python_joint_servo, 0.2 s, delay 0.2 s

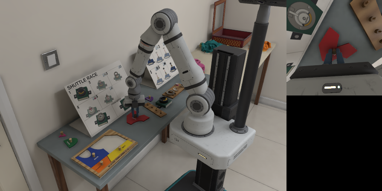R joints 71 23 134 1 22 -123, 182 -349 25, 1 0 -100, -78 62 -1, 13. Torso joints 504. Base. Camera 906 549 844, -57 -64 -51, -74 67 -3
arm.servo_j([1.238, 0.409, 2.346, 0.014, 0.382, -2.150])
arm.gripper.move(0.013)
torso.move(0.504)
base.move(0.000, 0.000, 0.000)

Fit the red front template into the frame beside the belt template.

arm.servo_j([1.200, 0.322, 2.333, 0.008, 0.481, -1.988])
arm.gripper.move(0.008)
